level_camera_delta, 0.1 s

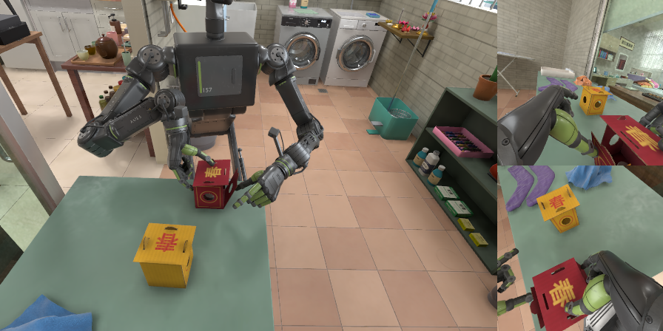R -112 518 569, 70 71 -6, -57 51 -64, 52, tips 15 1 125, 15 92 125, 6 43 74, -10 40 66, -21 39 60. L -2 520 492, -84 50 -21, 0 39 92, 72, tips 15 13 123, 15 -106 123, 6 -44 74, -10 -40 66, -21 -39 60. Base. Camera 619, 4 64 77, 100 -6 0

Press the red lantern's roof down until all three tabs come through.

R500500500500500500499t500500500i500500500m500500500r500500500l500500499 L494498500500500500499t500500500i500500501m500500500r500500500l500500500 B500500500
